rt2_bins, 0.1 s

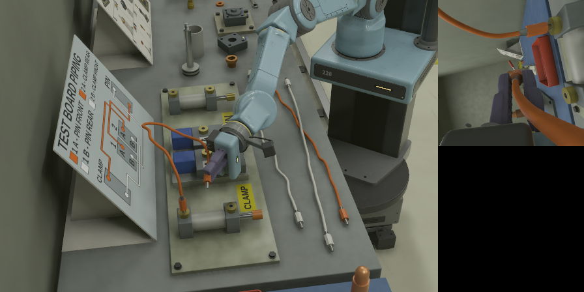R 957 28 133, 99 3 -11, -11 -2 -99, 12. Base. Camera 1678 540 909, -64 -44 -63, -53 85 -5

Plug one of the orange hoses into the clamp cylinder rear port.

0 130 123 125 128 121 124 255 128 128 128
